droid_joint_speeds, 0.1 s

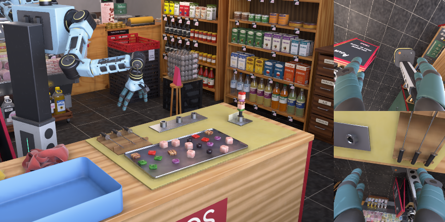R joints -51 14 80 105 70 -109 136, 32 -544 168, 15 27 -95, -97 24 -9, 112, tips 19 -66 131, 19 66 131, -19 66 131, -19 -66 131. L joints 123 75 -111 111 102 -98 125, 418 341 383, 0 0 -100, 0 -100 0, 112, tips 19 66 131, 19 -66 131, -19 -66 131, -19 66 131. Torso joints 902. Base. Camera -1354 -1589 751, 80 49 -34, 53 -85 0

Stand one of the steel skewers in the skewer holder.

[-0.21, -0.02, 0.15, -0.04, 0.01, 0.03, 0.15, 0.00, 0.000, 0.000, 0.000, 0.000, 0.000, 0.000, 0.000, 0.000, 0.000, 0.000, 0.000, 0.000, 0.00, 0.00, 0.00, 0.00, 0.00, 0.01, 0.00, 0.00, 0.000, 0.000, 0.000, 0.000, 0.000, 0.000, 0.000, 0.000, 0.000, 0.000, 0.000, 0.000, 0.003, 0.000, 0.000, 0.00]
